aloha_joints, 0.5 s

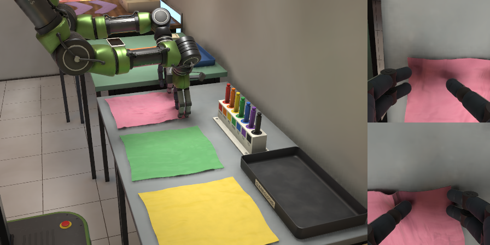R joints -9 22 67 39 -83 96, 591 -70 18, 0 -1 -100, -1 -100 1, 46, tips 0 -32 146, 12 32 147, -12 30 147. L joints -7 20 74 39 -88 98, 587 86 43, 0 0 -100, 0 -100 0, 45, tips 0 32 145, 12 -30 147, -12 -30 146. Torso joints 680. Base. Camera 216 -1310 634, 26 85 -46, 95 -30 0
[-0.129, 0.350, 1.287, 0.687, -1.538, 1.705, 0.36, 0.000, 0.032, 0.145, 0.012, -0.030, 0.147, -0.012, -0.030, 0.146, -0.158, 0.378, 1.170, 0.687, -1.446, 1.682, 0.36, 0.000, -0.032, 0.146, 0.012, 0.032, 0.147, -0.012, 0.030, 0.147, 0.680, 0.000, 0.000, 0.000]

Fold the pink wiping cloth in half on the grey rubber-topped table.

[-0.129, 0.351, 1.286, 0.687, -1.538, 1.705, 0.36, 0.000, 0.032, 0.146, 0.012, -0.031, 0.146, -0.012, -0.030, 0.146, -0.160, 0.380, 1.161, 0.677, -1.444, 1.684, 0.38, 0.000, -0.032, 0.146, 0.012, 0.031, 0.146, -0.012, 0.036, 0.148, 0.680, 0.000, 0.000, 0.000]
